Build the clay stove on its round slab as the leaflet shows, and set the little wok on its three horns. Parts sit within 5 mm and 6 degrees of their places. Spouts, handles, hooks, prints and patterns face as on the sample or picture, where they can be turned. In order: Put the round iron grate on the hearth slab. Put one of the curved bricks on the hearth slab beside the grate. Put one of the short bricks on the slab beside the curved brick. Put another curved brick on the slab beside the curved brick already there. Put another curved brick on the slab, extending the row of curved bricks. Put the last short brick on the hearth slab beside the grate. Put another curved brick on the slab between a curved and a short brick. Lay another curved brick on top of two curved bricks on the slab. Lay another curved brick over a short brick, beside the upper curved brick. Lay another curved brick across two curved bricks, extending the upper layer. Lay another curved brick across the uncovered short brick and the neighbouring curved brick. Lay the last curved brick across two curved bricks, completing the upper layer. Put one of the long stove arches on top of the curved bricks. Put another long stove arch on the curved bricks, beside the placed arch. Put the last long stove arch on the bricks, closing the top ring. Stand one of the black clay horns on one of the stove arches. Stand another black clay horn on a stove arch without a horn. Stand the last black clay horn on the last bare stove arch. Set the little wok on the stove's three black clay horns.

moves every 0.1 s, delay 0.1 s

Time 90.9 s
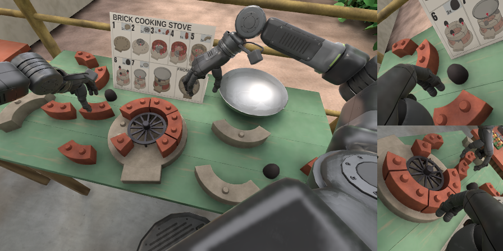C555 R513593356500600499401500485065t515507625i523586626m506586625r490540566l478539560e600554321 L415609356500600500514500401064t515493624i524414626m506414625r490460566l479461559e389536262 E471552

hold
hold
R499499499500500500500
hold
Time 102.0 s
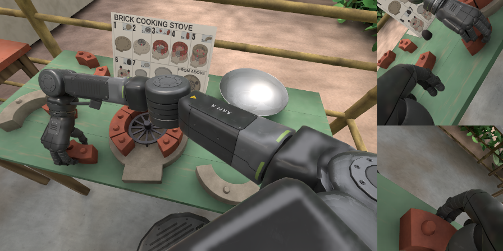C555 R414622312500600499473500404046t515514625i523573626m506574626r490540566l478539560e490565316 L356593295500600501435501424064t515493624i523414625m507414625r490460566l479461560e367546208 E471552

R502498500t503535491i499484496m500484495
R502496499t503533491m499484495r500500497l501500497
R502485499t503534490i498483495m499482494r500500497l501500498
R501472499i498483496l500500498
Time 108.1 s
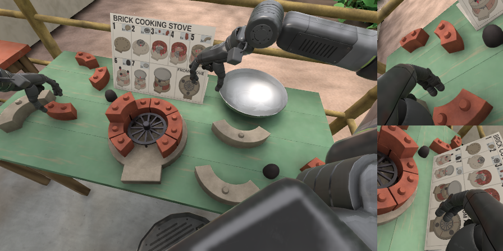C555 R514586357500600500414500551065t515507624i524586626m506586625r490540566l479539560e607542314 L380610356499600499488499401064t515493624i523414625m507414625r490460566l479461560e383550256 E471552

R499499499
hold
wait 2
R498499498 L499499498
L498499498
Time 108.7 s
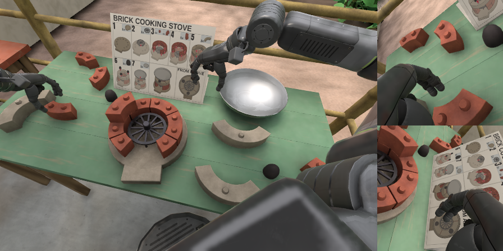C555 R515586357500600500414500551065t515507624i524586626m506586625r490540566l479539560e608542314 L380610356499600499488499401064t515493624i523414625m507414625r490460566l479461560e383550256 E471552

R498499498
hold
hold
hold
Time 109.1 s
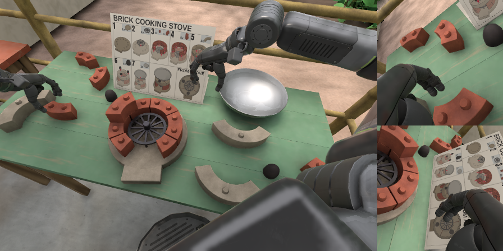C555 R514586357500600500414500551065t515507624i524586626m506586625r490540566l479539560e607542314 L379610355499600499488499401064t515493624i523414625m507414625r490460566l479461560e383550256 E471552

L500507499501500500500
L501516499502500499500t500497500i500503500m499503500
L501525498t500495500i500505500m499505500
L500525499t500495500m500505500
L500522499t500495500i500505500m500505500
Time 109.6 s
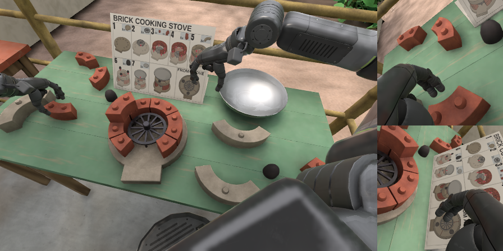C555 R514586357500600500414500551065t515507624i524586626m506586625r490540566l479539560e607542314 L380615355500600501488501401059t515490624i523416625m506416625r490460566l479461560e383553256 E471552

L500516499t500496500i500505500m500505500e503507504
Lt500496500i500505500m500505500
L499502499t500496500i500505500m500499500
Lt500501500i500505500m500498500
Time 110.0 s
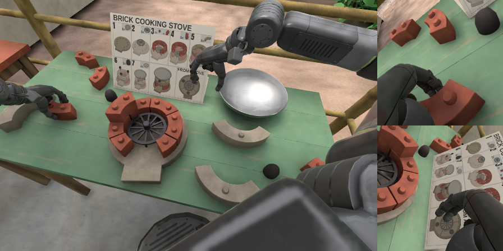C555 R514586357500600500414500551065t515507624i524586626m506586625r490540566l479539560e607542314 L380622355500600501488501401049t515486624i523422625m506422625r490460566l479461560e384556256 E471552

Lt500489499m500506499r500500499l500500499
Lt501476495i499510498m500513497r500500497l500500497
Lt503466491i499515497m500517495
Lr500500497l501500497
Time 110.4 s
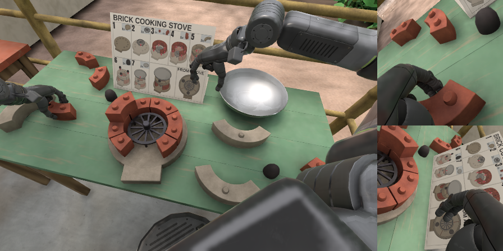C555 R514586357500600500414500551065t515507624i524586626m506586625r490540566l479539560e607542314 L380622356500600501488501401045t515484624i524424626m506423625r490460565l479461559e384556256 E471552

Lt503467491i499517496m499517495r500500497l501499497
hold
L500496499r500500497l500500498
L500486498r499500497l500500498
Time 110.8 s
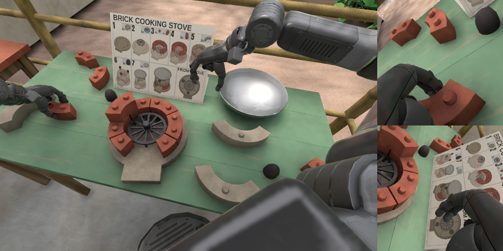C555 R514586357500600500414500551065t515507624i524586626m506586625r490540566l479539560e607542314 L380622355500600501488501401044t515483624i524425625m507424625r491460561l479460555e384556256 E471552

L500471498
L503452497500502500500
L510440494500504500500t504466490r500499498l500499498
L523439487500510500500e489469485
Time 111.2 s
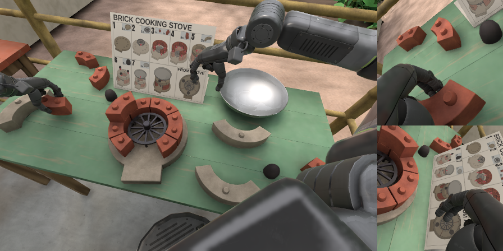C555 R515586357500600500414500551065t515507624i524586626m506586625r490540566l479539560e608542314 L381611355500600500486500401044t515483624i524425625m507424625r490460558l479460553e383552255 E471552

L537446480500515500500e489470483
L548457474500519500500e490476483
L553462471500521500500r500498499l500499499e492481485
L556468469500523500500e494486488
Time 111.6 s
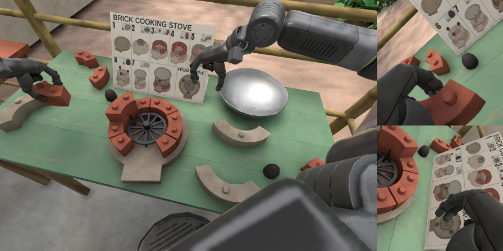C555 R514586357500600500414500551065t515507624i524586626m506586625r490540566l479539560e607542314 L395592348500600501467501406044t516483624i524425625m507424625r490459557l478459551e378541249 E471552

L557470469500524499500
L559474468500524499500
L559480468499524499500
L561487467499525500500e502497503
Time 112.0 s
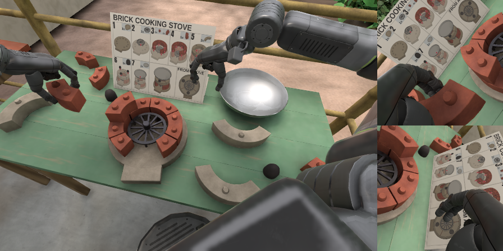C555 R514586357500600500414500551065t515507624i524586626m506586625r490540566l479539560e607542314 L417581336500600501440501420044t516483624i524425625m507424625r490457556l478458550e376536244 E471552

L561494468500525500500e504498507
L555504471500523500500e505501509
L546511475500519499500e505506510
L530517483499512499500e504510509
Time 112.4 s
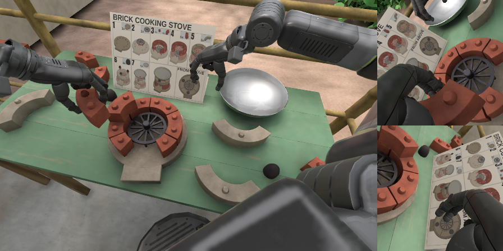C555 R514586357500600500414500551065t515507624i524586626m506586625r490540566l479539560e607542314 L439581325499600501418500443044t516483624i524425625m507424625r490457556l478458550e377535246 E471552

L517518490500507499500e501511504
L506512495500503499500e501507503
hold
hold
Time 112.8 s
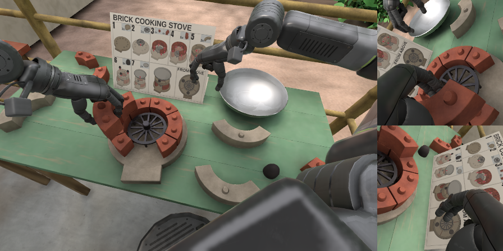C555 R514586357500600500414500551065t515507624i524586626m506586625r490540566l479539560e607542314 L445587321500600501413500450044t516483624i524425625m507424625r490457556l478458550e378538248 E471552

L500498499
L500498499
L500503499
L500512499500499500500
L500521499
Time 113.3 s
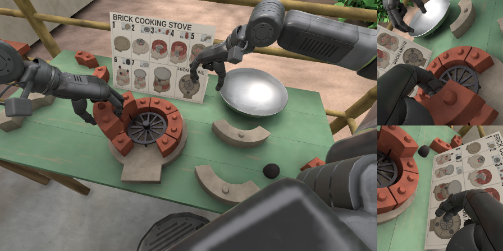C555 R514586357500600500414500551065t515507624i524586626m506586625r490540566l479539560e607542314 L445587321500600501413501450044t516483624i524425625m507424625r490457556l478458550e378539248 E471552

L500526500500499500500
L500525501
L501523501e502508503
L501518500e502505503
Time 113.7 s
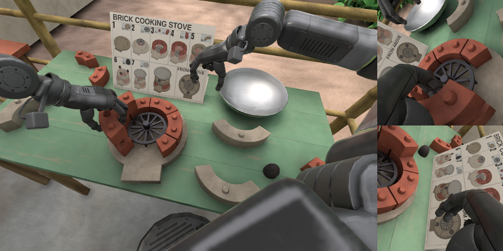C555 R514586357500600500414500551065t515507624i524586626m506586625r490540566l479539560e607542314 L446595322500600500414500449044t516483624i524425625m507424625r490457556l478458550e378544249 E471552

L500512499e502504503
L500507498
hold
hold
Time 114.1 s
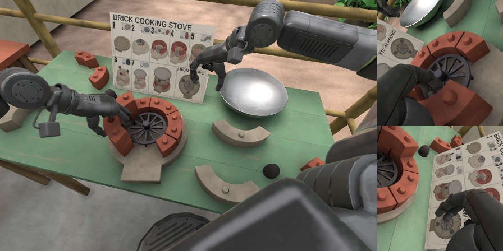C555 R514586357500600500414500551065t515507624i524586626m506586625r490540566l479539560e607542314 L446603322500600500414500449044t516483624i524425625m507424625r490457556l478458550e378546250 E471552

L499500499
hold
L499501499t502474494i499513498m499513497
Lt500491499i500504499m500504499
L500500498t500501500i500499500m500499500
Lt500501500i500499500m500499500
L500499499t500501500i500498500m500498500
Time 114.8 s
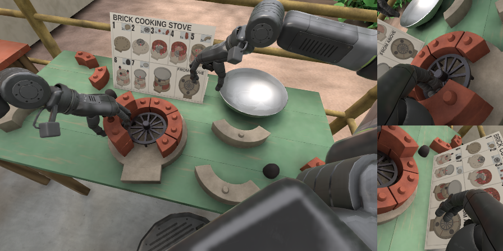C555 R514586357500600500414500551065t515507624i524586626m506586625r490540566l479539560e607542314 L446603323500600500414501449046t516484624i524423625m507423625r490457556l478458550e378546250 E471552

L499498499t500502500i500498500m500498500
L499495499t500506500i500494500m500494500r500501502l500501501
L499485499t500510500i500491500m500491500r500503503l500501503
L497473498t500506500i500493500m500494500r500502506l501502506
L485463494500498500500i500497500r500501504
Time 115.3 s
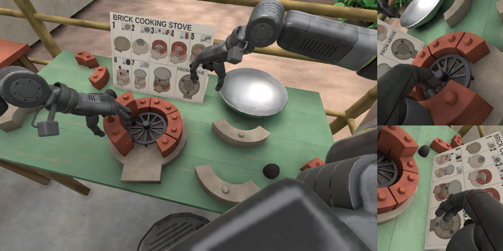C555 R514586357500600500414500551065t515507624i524586626m506586625r490540566l479539560e607542314 L446601322500600500414500449059t516491625i524417625m507416625r490459557l478459552e378545250 E471552

L470460490500496500500r500500503l500501502
L451469486500494500500t500499500r500500502l500500502e483487466
L440482483500493500500r500500502l500500503e482494460
L433493481500493500500r500500502e482501455
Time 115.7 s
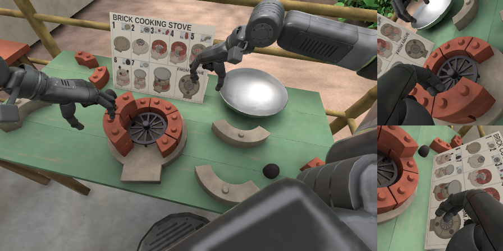C555 R514586357500600500414500551065t515507624i524586626m506586625r490540566l479539560e607542314 L438589320500600501416500446065t515494624i524414625m507414625r490460562l478461556e374540242 E471552

L434497481500493500500r500500502e486503459
L433499481499493500500r500500502
L434498481499493501500
L434497481500492501500
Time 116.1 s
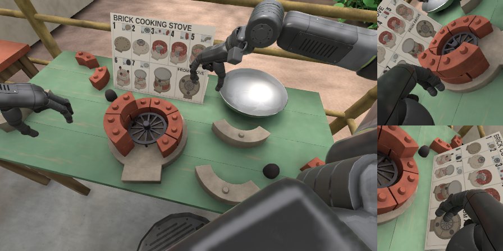C555 R514586357500600500414500551065t515507624i524586626m506586625r490540566l479539560e607542314 L414586314500600501421501439064t515493624i524414625m507414625r490460565l478461559e369541226 E471552

L434497481500492501500
L434497481500493500500e497500475
L435498481500493500500
L440498483500493500500
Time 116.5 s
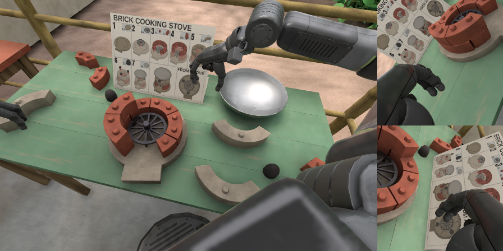C555 R514586357500600500414500551065t515507624i524586626m506586625r490540566l479539560e607542315 L385585306500600500428500430064t515493624i524414625m507414625r490460565l478461559e367543214 E471552

L449498486500494500500
L462498489500496500500
L472498492500497501500
L485498495
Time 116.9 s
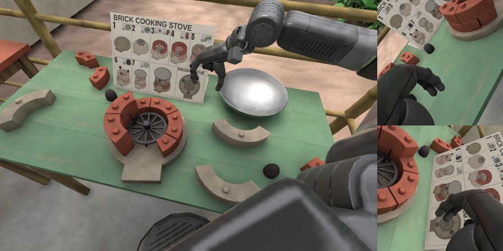C555 R514586357500600500414500551065t515507624i524586626m506586625r490540566l479539560e607542315 L365585300501600501434501425064t515493624i524414625m507414625r490460565l478461559e366543210 E471552

hold
hold
hold
hold
hold
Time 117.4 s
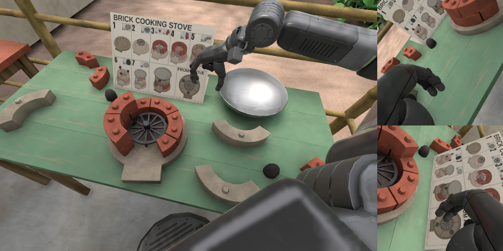C555 R514586357500600500414500551065t515507624i524586626m506586625r490540566l479539560e607542315 L361585299500600501435500424064t515493624i524414625m507414625r490460565l478461559e366543210 E471552

L501500500
hold
hold
L501499500
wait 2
B500501498
